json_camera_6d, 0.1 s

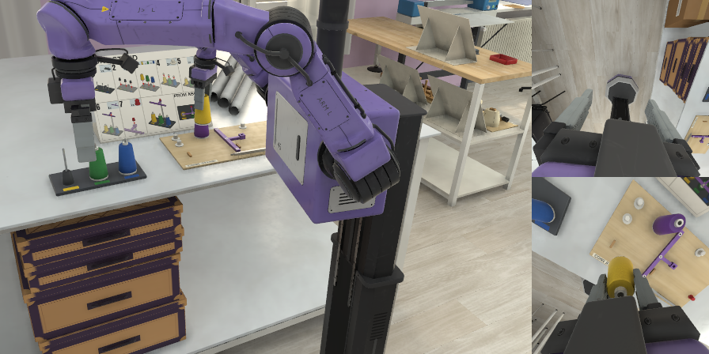R -203 -238 1711, -12 86 50, 30 -45 84, 45. L -314 -61 931, -4 88 48, -31 -46 83, 94. Base. Camera 1689, 4 -88 -48
{"right": {"position": [-0.203, -0.238, 1.711], "rotation": [-0.946, -0.251, 0.205, 0.302, -0.449, 0.841], "gripper": 0.045}, "left": {"position": [-0.314, -0.061, 0.931], "rotation": [-0.951, 0.114, -0.289, -0.308, -0.463, 0.831], "gripper": 0.094}, "base": [0.000, 0.000, 0.000]}

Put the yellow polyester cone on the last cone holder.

{"right": {"position": [-0.258, -0.243, 1.673], "rotation": [-0.951, -0.243, 0.191, 0.285, -0.448, 0.847], "gripper": 0.035}, "left": {"position": [-0.314, -0.061, 0.931], "rotation": [-0.951, 0.115, -0.289, -0.308, -0.464, 0.830], "gripper": 0.094}, "base": [0.000, 0.000, 0.000]}
